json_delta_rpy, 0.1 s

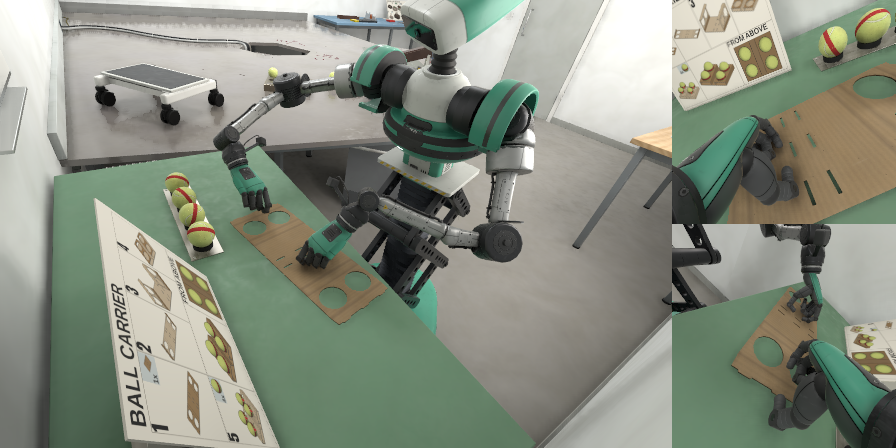R 494 -233 15, 0 11 -99, 2 99 11, 26, tips 16 18 106, 16 75 108, 6 44 74, -10 40 66, -21 39 60. L 495 14 -2, 0 -26 -97, -100 1 0, 18, tips 17 -24 106, 17 -70 107, 6 -44 74, -10 -40 66, -21 -39 60. Base. Camera 954 477 613, -60 -52 -60, -71 70 10

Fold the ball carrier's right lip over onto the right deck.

{"left": {"position": {"x": 0.0, "y": 0.0, "z": -5.4}}}
